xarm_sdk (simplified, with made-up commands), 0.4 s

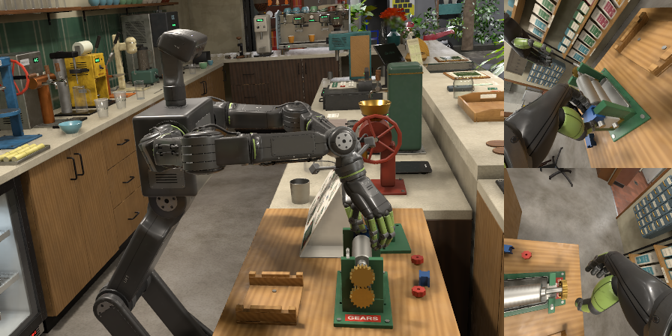R 574 -398 248, -17 20 -96, 81 -52 -26, 59, tips 15 10 124, 21 84 125, 4 84 125, -12 84 122, -28 86 109. L 554 -153 162, 26 -4 -96, 5 100 -3, 22, tips 15 -30 124, 20 -66 125, 4 -66 125, -13 -62 121, -28 -64 109. Base. Camera 556 -1584 767, -19 94 -28, 98 17 -7
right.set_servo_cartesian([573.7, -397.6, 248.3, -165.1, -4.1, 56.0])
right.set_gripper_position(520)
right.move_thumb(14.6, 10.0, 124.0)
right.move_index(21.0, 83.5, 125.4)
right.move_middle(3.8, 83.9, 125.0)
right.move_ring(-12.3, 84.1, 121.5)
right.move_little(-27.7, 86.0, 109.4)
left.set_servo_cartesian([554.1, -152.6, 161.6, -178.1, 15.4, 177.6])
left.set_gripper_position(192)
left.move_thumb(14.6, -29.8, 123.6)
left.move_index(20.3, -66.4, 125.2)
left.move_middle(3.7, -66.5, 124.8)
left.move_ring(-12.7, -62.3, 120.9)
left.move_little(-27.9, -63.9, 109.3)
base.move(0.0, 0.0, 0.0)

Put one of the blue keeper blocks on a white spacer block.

right.set_servo_cartesian([573.7, -397.4, 248.4, -165.1, -4.1, 56.0])
right.set_gripper_position(518)
right.move_thumb(14.6, 10.1, 124.0)
right.move_middle(3.9, 83.9, 125.1)
right.move_ring(-12.3, 83.7, 121.0)
left.set_servo_cartesian([553.4, -153.0, 155.5, -178.1, 15.4, 177.6])
left.set_gripper_position(58)
left.move_thumb(14.5, -44.7, 118.6)
left.move_index(20.3, -57.4, 122.2)
left.move_middle(3.7, -61.5, 122.8)
left.move_ring(-11.7, -61.3, 120.9)
left.move_little(-27.7, -64.6, 109.4)
